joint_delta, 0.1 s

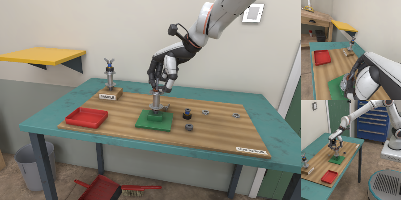R joints -27 21 101 34 35 -51, 583 396 142, -16 20 -97, 76 65 1, 10, tips 24 43 155, 25 86 157, 9 62 99, -14 57 89, -30 56 79. Torso joints 445. Base. Camera -74 291 401, 90 17 -41, 20 -98 4

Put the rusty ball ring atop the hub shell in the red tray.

R500487493473517521490t501514494i502487494m500500496r500500496l500501497 B500500500
